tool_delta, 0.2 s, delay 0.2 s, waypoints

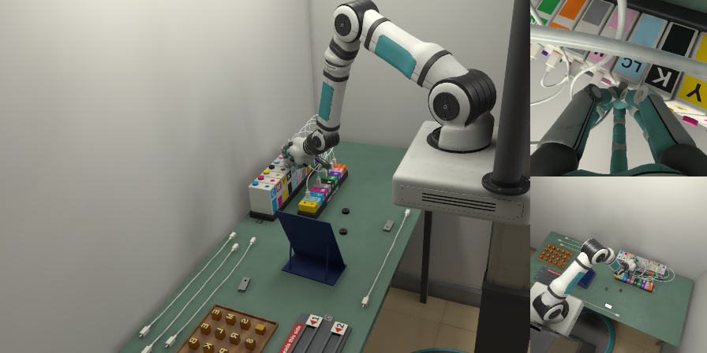R 2 823 1635, -48 57 66, -88 -30 -38, 6, tips 0 -9 146, 0 1 137, 5 9 148, -6 11 145, -11 -5 145. Base. Camera 1775, -5 48 88, 99 10 0

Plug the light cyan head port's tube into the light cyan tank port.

R496501501500499500519t500488500i521492511m507507498r494506503l492499502 B500500500
